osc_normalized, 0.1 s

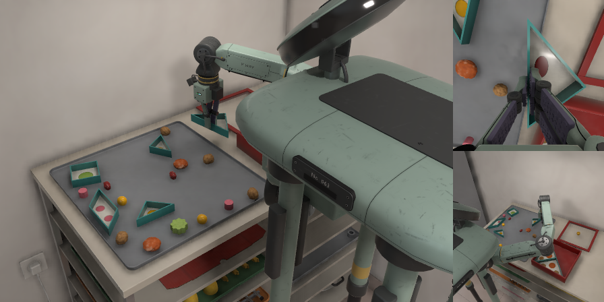R 734 -111 98, 1 0 -100, 23 -97 0, 2. Base. Camera -371 615 868, 68 -49 -55, -59 -81 -1

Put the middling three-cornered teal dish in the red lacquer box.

[-0.071, -0.153, 0.020, 0.001, -0.003, 0.078, 1.00, 0.000, 0.000, 0.000]
